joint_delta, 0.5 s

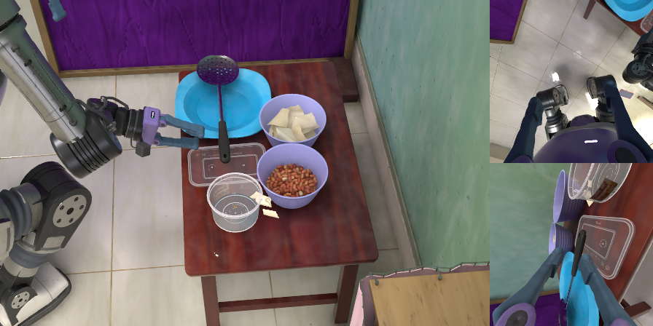R joints 5 34 -63 81 -44 -87 39, 377 -383 82, 62 -71 -33, -18 28 -94, 27. L joints 65 9 -89 111 66 -96 101, 307 -27 314, 0 0 -100, 0 -100 0, 100. Torso joints 41. Camera -345 -1166 1271, 48 42 -77, 65 -76 -2

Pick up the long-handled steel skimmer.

R527442460337412520553499
